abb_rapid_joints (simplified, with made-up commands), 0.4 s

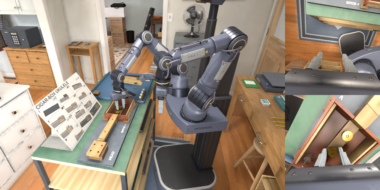R joints -18 52 8 84 -29 57 -71, 495 -4 909, 0 0 -100, 92 39 0, 34. L joints 35 -11 26 108 -16 79 -24, 301 330 1116, 0 0 -100, -30 -96 0, 58. Torso joints 521. Base. Camera 480 1031 1606, -11 -85 -51, -99 14 -2
T_ROB_R: MoveAbsJ [-18.2,52.2,7.9,83.8,-28.7,56.6,-70.7], v10, fine, tool0;
T_ROB_R: g_MoveTo 34.2;
T_ROB_L: MoveAbsJ [34.7,-10.9,25.8,108.1,-15.8,79.3,-23.7], v10, fine, tool0;
T_ROB_L: g_MoveTo 58.3;
Set_torso [520.6];
Set_base [0.0,0.0,0.0];

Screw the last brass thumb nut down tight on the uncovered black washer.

T_ROB_R: MoveAbsJ [-11.0,53.6,19.4,83.7,-38.8,60.3,-117.2], v150, fine, tool0;
T_ROB_R: g_MoveTo 19.2;
Set_base [0.0,-0.1,0.0];
